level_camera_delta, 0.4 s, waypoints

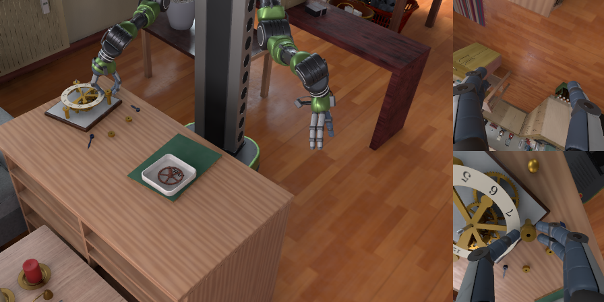R -417 1188 1658, 1 100 1, 95 -2 32, 27, tips 0 -23 145, 12 20 146, -12 22 146. L 349 1016 1205, 15 88 -45, 49 33 81, 126, tips 0 75 145, 12 -74 147, -12 -74 147. Base. Camera 2073, 3 67 74, 100 -4 0

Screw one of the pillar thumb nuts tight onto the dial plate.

R500499498498429500490t500507499i500495500m500494499 L500500500500500500500 B500500500
